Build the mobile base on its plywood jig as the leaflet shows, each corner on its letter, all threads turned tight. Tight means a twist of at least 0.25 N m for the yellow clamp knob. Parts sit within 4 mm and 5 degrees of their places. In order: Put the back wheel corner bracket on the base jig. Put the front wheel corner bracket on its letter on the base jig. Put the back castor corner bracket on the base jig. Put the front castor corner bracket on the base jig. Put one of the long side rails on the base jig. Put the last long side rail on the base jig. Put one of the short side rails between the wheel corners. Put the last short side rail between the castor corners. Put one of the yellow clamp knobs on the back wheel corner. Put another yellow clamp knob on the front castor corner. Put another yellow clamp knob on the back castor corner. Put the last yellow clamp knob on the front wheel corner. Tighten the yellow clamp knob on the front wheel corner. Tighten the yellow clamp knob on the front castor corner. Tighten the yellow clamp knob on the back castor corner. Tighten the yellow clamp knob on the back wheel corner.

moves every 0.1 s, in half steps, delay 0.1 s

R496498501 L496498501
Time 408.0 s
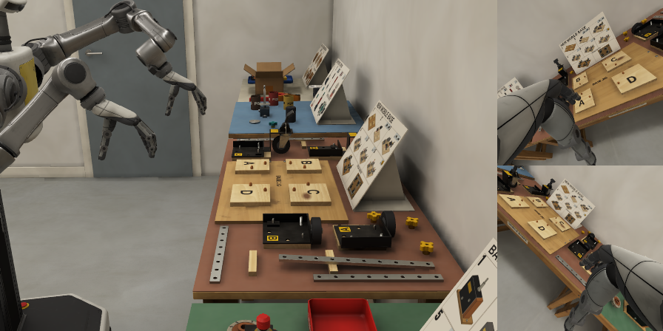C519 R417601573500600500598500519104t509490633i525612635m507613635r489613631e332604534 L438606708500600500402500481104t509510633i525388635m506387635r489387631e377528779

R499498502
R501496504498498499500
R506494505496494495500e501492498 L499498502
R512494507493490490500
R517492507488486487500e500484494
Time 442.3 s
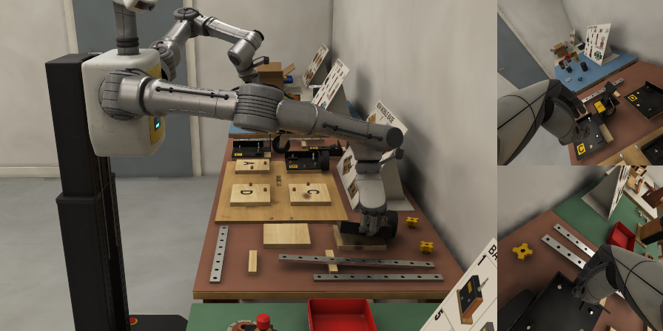C519 R574652565500595533500533405004t516538635i520558636m506559636r488554631e500565538 L503608760519598502494503400024t515470634i525429635m506429635r489428631e433536791

R496474499t503530487
R493450504502504501500t502530487
R488422516501512504500t502530487r500497499
R480412537496526507500t502530487
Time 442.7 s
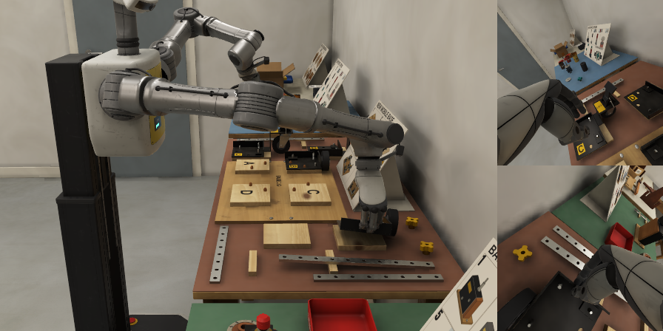C519 R574646565500595532498532405005t516538635i520558636m506560636r488554631e500561538 L503608760519598502494503400024t515470634i525429635m506429635r489428631e433536791

R471422557491542513500t502530487
R466444573488552516500t501530487
R463464578486558517500t501530487
R461480579486560515500t501530487
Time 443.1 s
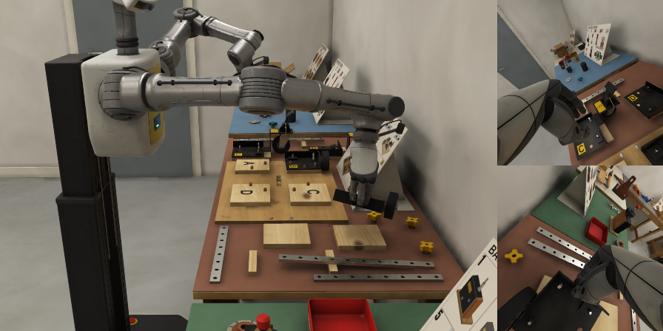C519 R569634575500597525472524407005t516538635i519558636m506559636r488552630e503556546 L503608760519598502494503400024t515470634i525429635m506429635r489428631e433536791

R461488577485560513500t501530487
R459492577485560511500t501530487e524512585
R459492577483560507500t500530487e519512584 Le506504500
R461492577485560505500t500530487e515510577 Le508500500
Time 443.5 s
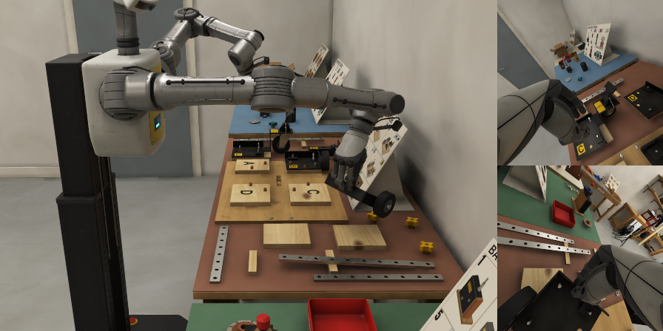C519 R562632591498599513434509425004t516538635i519558636m506559636r488551630e509559562 L503608760519598502494503400024t515470634i525429635m506429635r489428631e433536791

R461492577486560502500t500530487r500500501e510518566 Le510498499
R460494575485560500500t500530487e507518552
R460496573485560498500t499530487e505528544
R461494572485560498500t499530487r500498499e503526539 Le508500498
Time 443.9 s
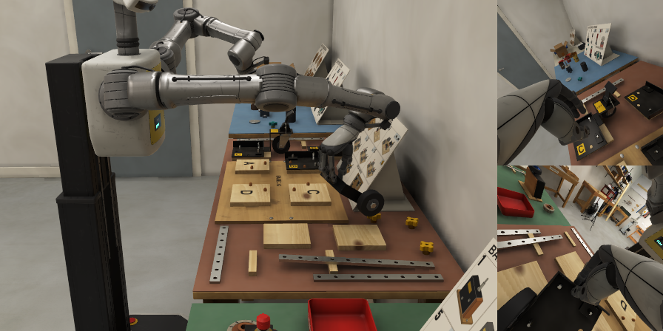C519 R555632607498600501409498459004t516538635i519557636m506558636r488552631e511561574 L503608760519598502494503400024t515470634i525429635m506429635r489428631e433536791

R460492575484560496500t499530487
R461490577483562493500t499530487
R460498575483560491500t499531487
R460494575484560490500t498530487m500492496
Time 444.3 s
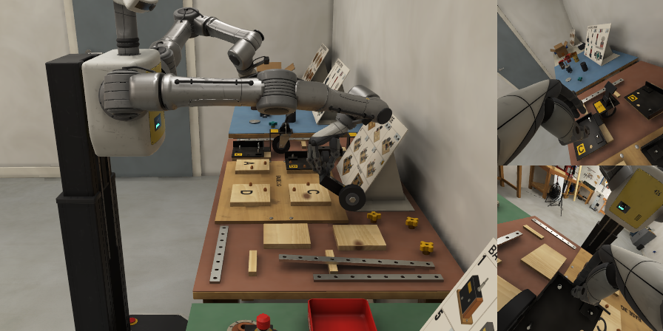C519 R548632622497599489400497501003t516538635i520556635m506557636r488552631e512565579 L503608760519598502494503400024t515470634i525429635m506429635r489428631e433536791

R460494575484560488500t498531487i502484493
R460494575483560486500t498531487
R460494575483558484500t498531487i501485494
R460494575482558482500t498531487i499491497m500493496
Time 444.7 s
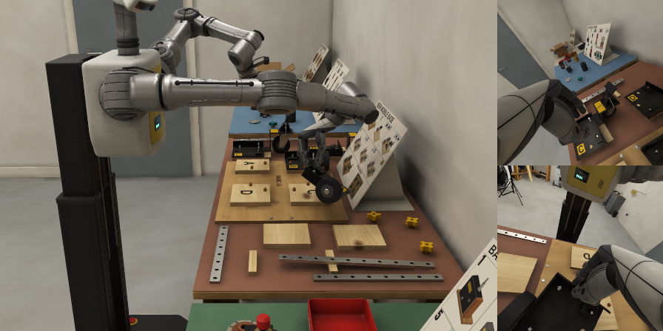C519 R540632639496597476412508546003t516537635i525554635m506557635r488554632e512564581 L503608760519598502494503400024t515470634i525429635m506429635r489428631e433536791

R460494575482558481500t498532487i499494498
R462494574483556478500t498532487
R463494572483554478500t498531487i498492497r501494497
R465504565481548479500t502519491i495484492m500495498r501500499
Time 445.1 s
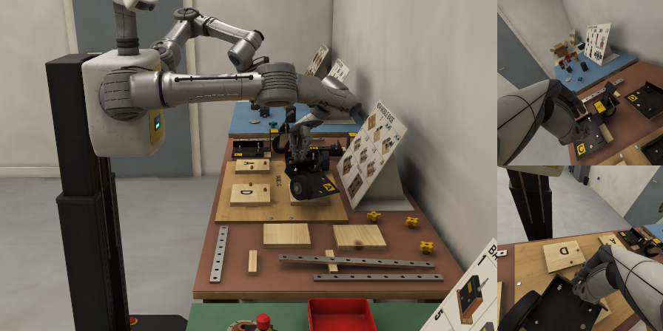C519 R533632653496594466435524572000t518549632i526556636m506554633r488551631e512559584 L503608760519598502494503400024t515470634i525429635m506429635r489428631e433536791

R468510560483544478500t501518491i495483492r500502500
R471512555485542479500t501518492
R471512555487540479500t501518492
R470520553487538479500t501518492
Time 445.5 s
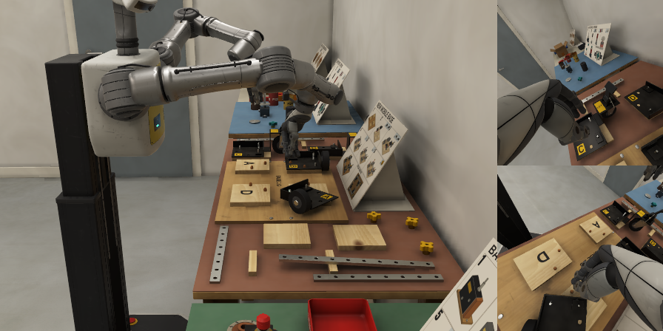C519 R527633665496589454466542584000t519550631i527556636m506553633r489552630e511552593 L503608760519598502494503400024t515470634i525429635m506429635r489428631e433536791

R470534553487538479500t501518491i494485493
R477542541490530482500t501515493i494487494m500497498
R487540521t501506497i495492497m500499500r500501500
R495530504501504496500t499497500i497496499m500502501r500502501
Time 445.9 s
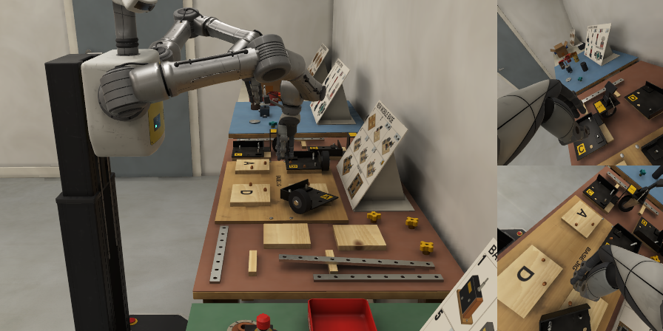C519 R522639676495585447495553585000t519550632i528556635m506553633r489552630e508547607 L503608760519598502494503400024t515470634i525429635m506429635r489428631e433536791

Rt499495501i499497499r500503501
Rm500502501r500502501
hold
R498498501500500500500t500499500
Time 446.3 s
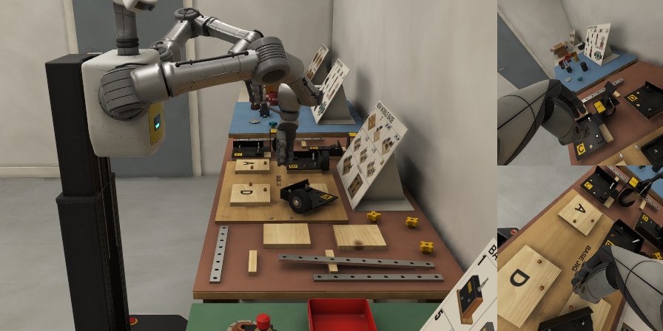C519 R522643677496585447497553585000t518545633i526556636m506554634r488555631e508549608 L503608760519598502494503400024t515470634i525429635m506429635r489428631e434536791

hold
hold
hold
hold
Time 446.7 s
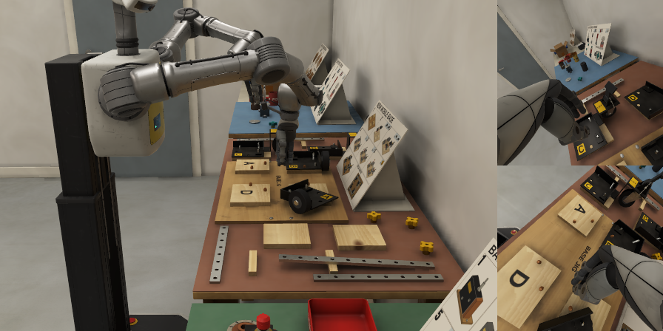C519 R522643677496585447497553585000t518544633i526555635m506555635r488555631e508549608 L503608760519598502494503400024t515470634i525429635m506429635r489428631e433536791

B499502500
B496509500
Rt500501500 B492519500
B488529501
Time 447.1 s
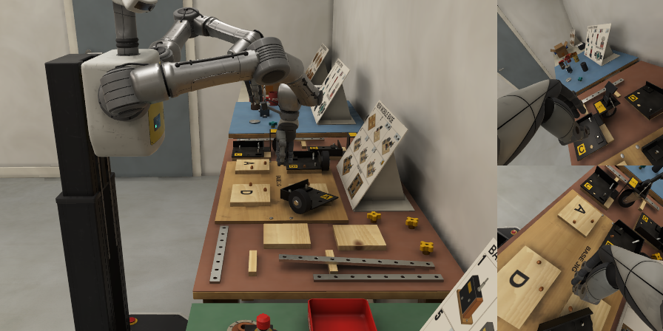C519 R522643678496585447497553585000t518544633i526555635m506555635r488555631e507549610 L503608761519598502494503400024t515470634i525429635m506429635r489428631e433536793

B484538501
Ri499498499 B480546501
B477552501
R497498497t500502500i499497499 B475557501
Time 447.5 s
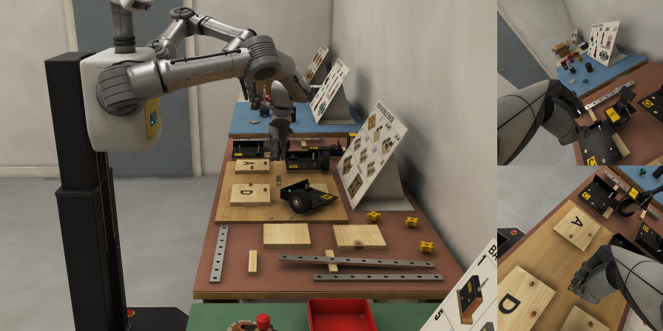C519 R516643693496585447497553585000t518545633i525555635m506555635r488555631e501549625 L496608777519598502494503400024t515470634i525429635m506429635r489428631e426536807

Rt500502500 B475559501
B475560501
Rt500501500 B475558502
Rt500501500m500499500 B476556501
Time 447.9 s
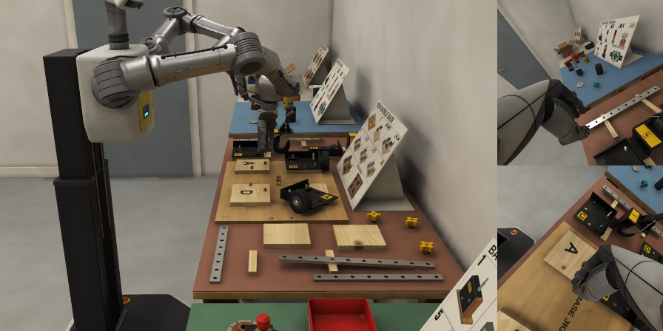C519 R504643721496585447497553585000t518545633i525555636m506556635r488555631e489549655 L485608804519598502495503400024t515470634i525429635m506429635r489428631e414536838

Rt500501500 B478551501
B481544501
R499498496 B484536501
B488528501
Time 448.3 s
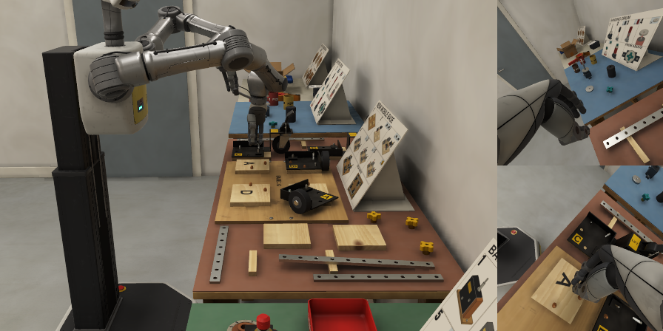C519 R496643740496585447496553585000t518545633i525555635m506555635r488555631e483549671 L477608823519598502495503400024t515470634i525429635m506429635r489428631e407536853

B492518500
hold
hold
hold
